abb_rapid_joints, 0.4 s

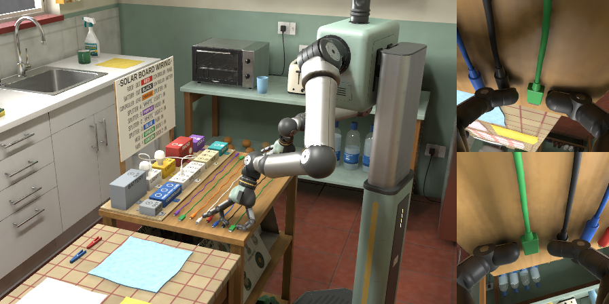R joints 14 27 -62 105 -8 -100 57, 395 -139 5, 28 -37 -88, 95 24 20, 25, tips 0 -22 127, 23 103 129, 0 21 131, -23 103 129. L joints -37 43 -13 120 16 -84 36, 255 433 5, 7 47 -88, -96 -22 -19, 25, tips 0 21 127, 23 -101 131, 0 -21 130, -23 -99 132. Torso joints 852. Base. Camera -688 1783 947, 54 -76 -37, -81 -58 1
T_ROB_R: MoveAbsJ [13.5,26.5,-62.3,105.5,-8.3,-99.7,57.1], vmax, fine, tool0;
T_ROB_R: g_MoveTo 25.4;
T_ROB_R: Set_thumb [0.0,-21.9,127.4];
T_ROB_R: Set_index [23.0,102.7,128.8];
T_ROB_R: Set_middle [0.0,21.2,130.7];
T_ROB_R: Set_ring [-23.0,102.6,129.1];
T_ROB_L: MoveAbsJ [-36.9,42.7,-13.1,120.2,15.7,-83.7,36.0], vmax, fine, tool0;
T_ROB_L: g_MoveTo 25.0;
T_ROB_L: Set_thumb [0.0,21.3,127.1];
T_ROB_L: Set_index [23.0,-100.5,131.1];
T_ROB_L: Set_middle [0.0,-21.3,130.1];
T_ROB_L: Set_ring [-23.0,-98.9,132.4];
Set_torso [851.8];
Set_base [0.0,0.0,0.0];

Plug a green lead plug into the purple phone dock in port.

T_ROB_R: MoveAbsJ [14.0,26.7,-63.3,105.1,-8.3,-99.1,58.1], vmax, fine, tool0;
T_ROB_R: g_MoveTo 18.0;
T_ROB_R: Set_thumb [0.0,-18.9,129.4];
T_ROB_R: Set_index [23.0,102.9,128.5];
T_ROB_R: Set_middle [0.0,16.2,130.7];
T_ROB_R: Set_ring [-23.0,102.3,129.5];
T_ROB_L: MoveAbsJ [-36.5,43.4,-14.3,119.7,16.2,-83.2,37.1], vmax, fine, tool0;
T_ROB_L: g_MoveTo 18.6;
T_ROB_L: Set_thumb [0.0,18.3,129.1];
T_ROB_L: Set_index [23.0,-102.5,129.1];
T_ROB_L: Set_middle [0.0,-17.3,131.1];
T_ROB_L: Set_ring [-23.0,-103.0,128.8];
Set_torso [850.4];
Set_base [0.1,0.0,0.0];
